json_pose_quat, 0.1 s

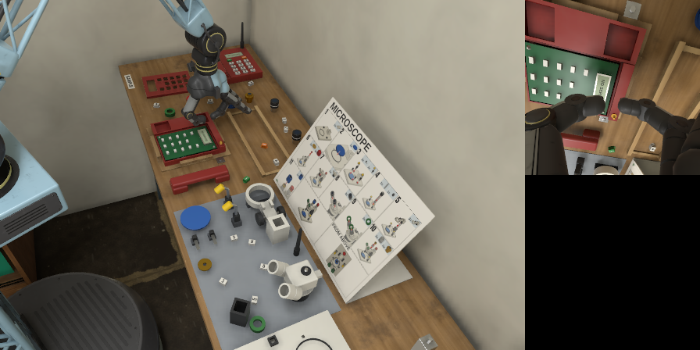R 670 14 82, -1 1 -100, 98 -21 -1, 16, tips 0 -22 157, 30 124 158, 0 17 159, -30 123 159. Base. Camera 21 -802 933, 51 46 -72, 70 -71 5
{"arm": {"position": [0.670, 0.014, 0.082], "rotation": [0.007, -0.778, -0.628, 0.001], "gripper": 0.016, "thumb": [0.000, -0.022, 0.157], "index": [0.030, 0.124, 0.158], "middle": [0.000, 0.017, 0.159], "ring": [-0.030, 0.123, 0.159]}, "base": [0.000, 0.000, 0.000]}

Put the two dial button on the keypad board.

{"arm": {"position": [0.701, 0.027, 0.086], "rotation": [0.007, -0.670, -0.742, 0.002], "gripper": 0.018, "thumb": [0.000, -0.022, 0.158], "index": [0.030, 0.125, 0.156], "middle": [0.000, 0.020, 0.160], "ring": [-0.030, 0.126, 0.156]}}
